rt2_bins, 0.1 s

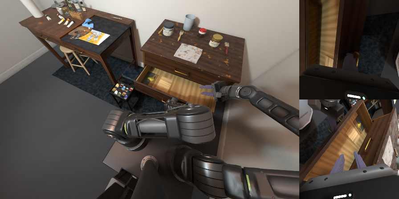R 526 -133 838, 37 53 -76, 44 62 64, 35. L 460 5 639, 61 -7 -79, -79 7 -61, 0. Camera 28 27 1418, 41 21 -89, 45 -89 0

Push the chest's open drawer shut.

0 128 128 128 128 128 128 173 144 128 127 126 116 126 254
